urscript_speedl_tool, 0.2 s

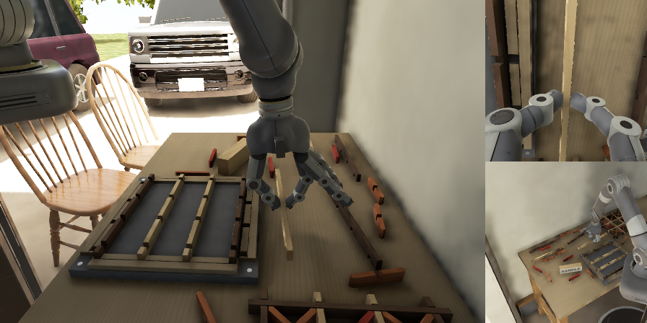R 70 330 500, 9 100 0, 100 -9 -3, 6, tips 0 -16 176, 30 113 166, 0 14 178, -30 116 164. Base. Camera 396, -1 44 90, 100 3 0

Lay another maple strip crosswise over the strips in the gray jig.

speedl(in_tool([-0.017, -0.128, -0.132, 0.03, 0.09, -1.01]), a=5)
rq_move(255)
set_thumb([0.000, 0.000, 0.000])
set_index([0.000, -0.010, 0.005])
set_middle([0.000, 0.000, 0.000])
set_ring([0.000, -0.010, 0.003])
set_base([0.000, 0.000, 0.00])
